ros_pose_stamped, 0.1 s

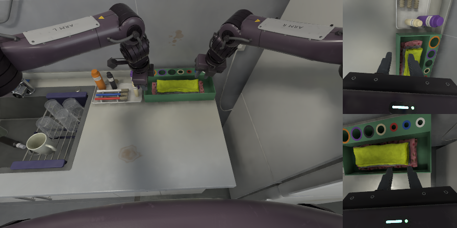R 665 -163 154, 34 17 -92, 0 -98 -18, 32. L 612 80 173, 29 0 -96, 95 -7 29, 36. Base. Camera 129 -5 656, 56 -3 -83, -5 -100 0
right_pose: {position: {x: 0.6654, y: -0.1627, z: 0.1535}, orientation: {x: -0.981, y: 0.014, z: -0.173, w: 0.087}}
right_gripper: {position: 0.0324}
left_pose: {position: {x: 0.6123, y: 0.0799, z: 0.1729}, orientation: {x: 0.722, y: 0.676, z: 0.107, w: 0.100}}
left_gripper: {position: 0.0361}
base: {forward: 0.0000, left: 0.0000, turn_left: 0.000}

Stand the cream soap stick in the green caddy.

right_pose: {position: {x: 0.6653, y: -0.1627, z: 0.1542}, orientation: {x: -0.981, y: 0.013, z: -0.173, w: 0.087}}
left_pose: {position: {x: 0.6073, y: 0.0855, z: 0.1721}, orientation: {x: 0.671, y: 0.724, z: 0.105, w: 0.121}}
left_gripper: {position: 0.0391}
